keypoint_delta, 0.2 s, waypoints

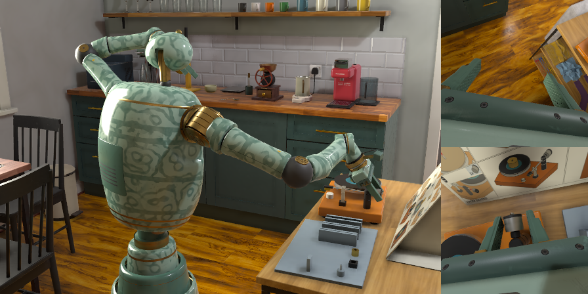R 526 624 1574, 58 81 -6, -36 19 -92, 41. L -136 283 2144, 62 73 28, 41 0 -91, 110. Base. Camera 724, 0 28 96, 100 1 0

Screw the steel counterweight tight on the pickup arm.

R481529448531404588547472622 L500500500500499500500499500 B500501500
